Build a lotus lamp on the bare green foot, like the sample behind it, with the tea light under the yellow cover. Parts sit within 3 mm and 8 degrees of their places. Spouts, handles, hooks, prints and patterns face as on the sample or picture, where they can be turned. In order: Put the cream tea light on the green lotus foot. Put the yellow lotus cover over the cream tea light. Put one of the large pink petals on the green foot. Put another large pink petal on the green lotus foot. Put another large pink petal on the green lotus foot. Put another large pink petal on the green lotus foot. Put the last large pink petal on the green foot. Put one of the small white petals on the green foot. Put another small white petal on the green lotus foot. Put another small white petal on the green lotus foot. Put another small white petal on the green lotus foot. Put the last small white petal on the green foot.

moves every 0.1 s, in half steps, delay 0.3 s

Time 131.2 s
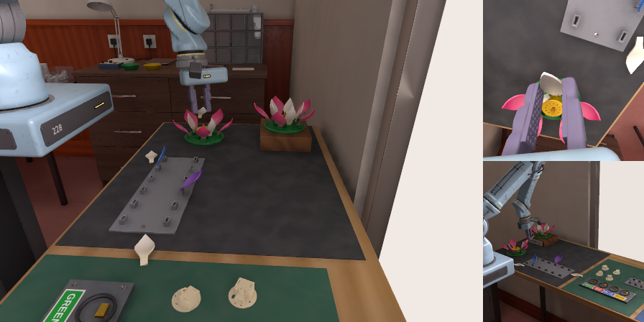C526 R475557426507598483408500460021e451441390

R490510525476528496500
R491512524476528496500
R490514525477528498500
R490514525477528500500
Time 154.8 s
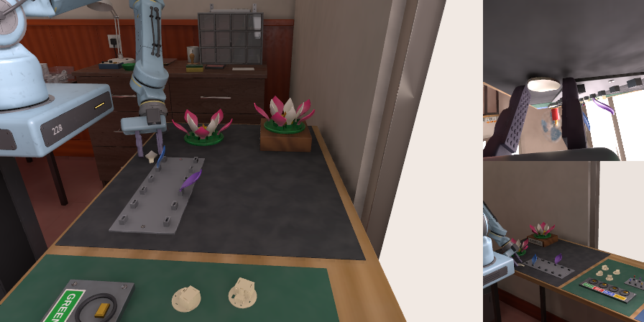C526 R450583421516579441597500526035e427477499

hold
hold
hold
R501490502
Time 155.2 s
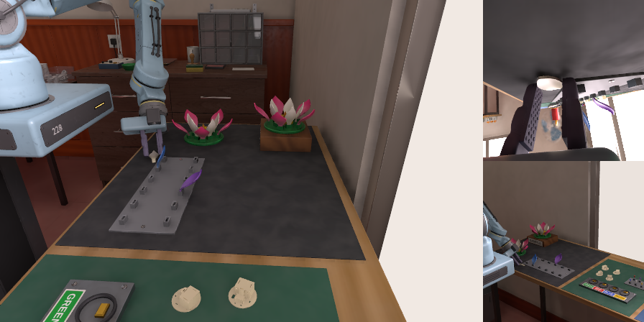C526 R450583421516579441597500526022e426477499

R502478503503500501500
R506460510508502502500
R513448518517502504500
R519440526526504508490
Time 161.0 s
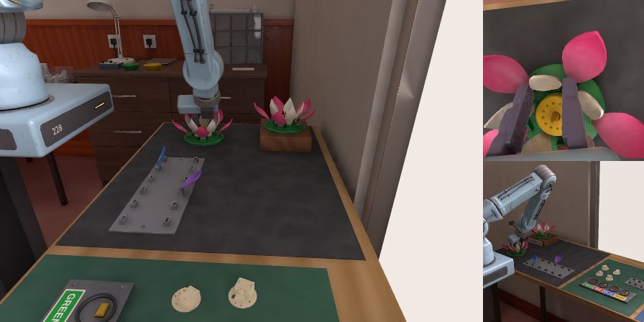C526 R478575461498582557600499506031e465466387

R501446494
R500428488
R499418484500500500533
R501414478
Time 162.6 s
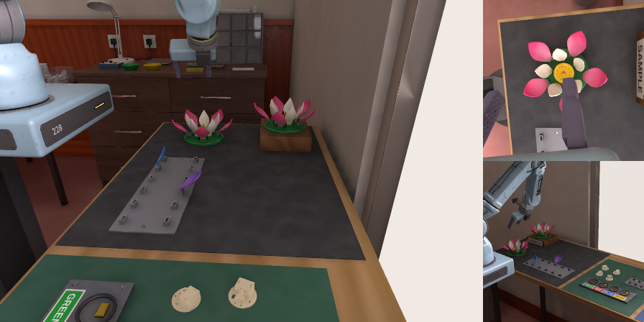C526 R479540451498582557600499506064e443436382

hold
hold
hold
hold
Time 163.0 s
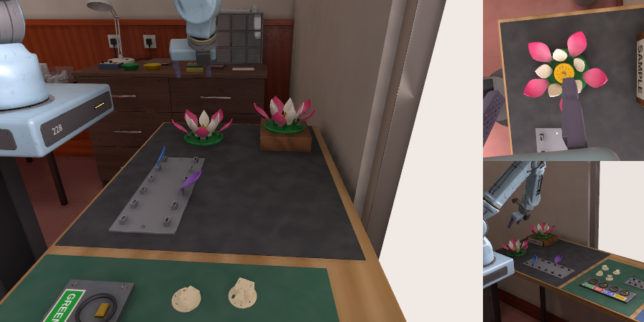C526 R479540451498582557600499506064e443436382

hold
hold
hold
hold
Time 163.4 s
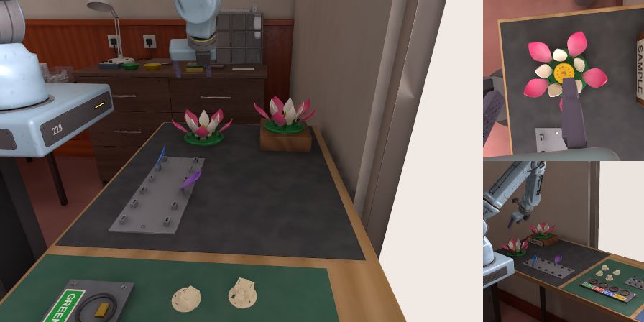C526 R479540451498582557600499506064e443436382

done
